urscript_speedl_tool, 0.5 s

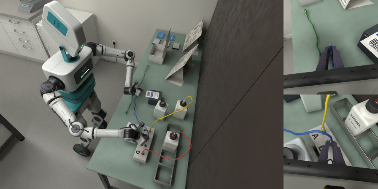R 90 1120 558, 47 82 34, 59 0 -81, 14. L 50 1198 1088, 44 63 64, 82 1 -57, 15. Base. Camera 1217, 4 76 65, 100 -5 0

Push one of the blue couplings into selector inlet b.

speedl(in_tool([-0.011, 0.001, 0.019, 0.01, -0.02, 0.01]), a=5) # right
rq_move(255) # right
speedl(in_tool([0.000, 0.000, 0.000, 0.00, 0.00, 0.00]), a=5) # left
rq_move(255) # left
set_base([0.000, 0.000, 0.000])
